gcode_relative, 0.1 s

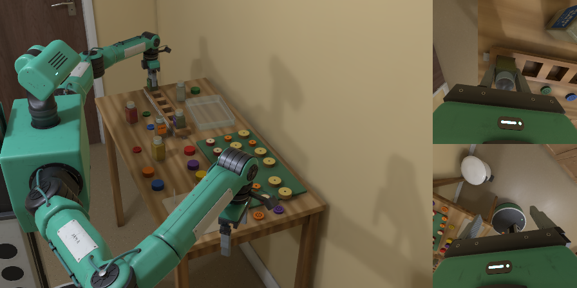R 502 -400 285, 0 0 -100, -56 -83 0, 110. L 424 905 71, -1 1 -100, 21 -98 -1, 44. Base. Camera 263 -1279 1154, 18 81 -55, 98 -21 1

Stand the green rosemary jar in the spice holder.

T2 G91 G1 X0.0 Y-0.2 Z-1.3 A0.0 B0.0 C0.0 S31.5
